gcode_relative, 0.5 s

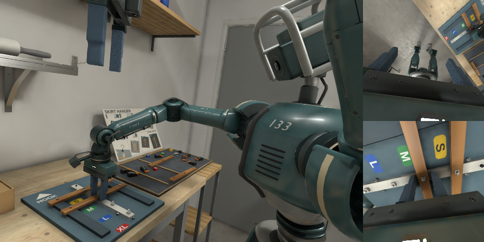R 550 -220 37, 0 -1 -100, 82 -57 0, 35. L 467 112 454, 0 0 -100, 0 -100 0, 110. Base. Camera 375 473 425, -11 -98 -15, -99 9 13

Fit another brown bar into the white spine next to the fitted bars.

T1 G91 G1 X-13.2 Y-11.0 Z39.5 A0.3 B-0.3 C0.0 S35.2
